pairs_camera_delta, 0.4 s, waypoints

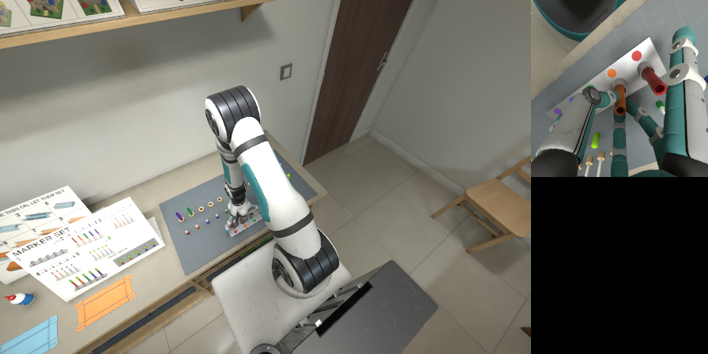R -120 194 995, 0 60 80, -55 -67 50, 12, tips 0 -14 147, 99 -32 140, 9 12 146, -8 11 147, -90 -29 145. Base. Camera 1000, 0 -60 -80

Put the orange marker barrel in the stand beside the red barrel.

position x=-2 y=-6 z=-8 grip=+6 thumb thumb_x=+0 thumb_y=-4 thumb_z=+0 index index_x=+0 index_y=+0 index_z=+0 middle middle_x=+2 middle_y=+4 middle_z=+0 ring ring_x=-2 ring_y=+3 ring_z=+0 little little_x=+0 little_y=+0 little_z=+0 | base forward=+0 left=+0 turn_left=+0.0
